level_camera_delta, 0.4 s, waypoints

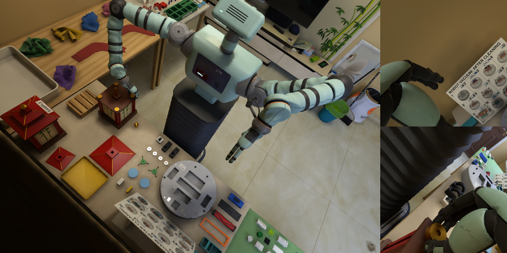R -100 1126 827, 0 100 0, 85 0 -52, 18, tips 13 23 104, 19 54 105, 5 54 106. L 320 679 325, -1 100 0, 60 1 80, 81, tips 13 10 103, 18 -89 104, 3 -90 105. Base. Camera 1320, 19 85 50, 98 -22 0

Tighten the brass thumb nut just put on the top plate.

R500501499499583500485t501514496i500496499m500492497 L501500499 B500500500
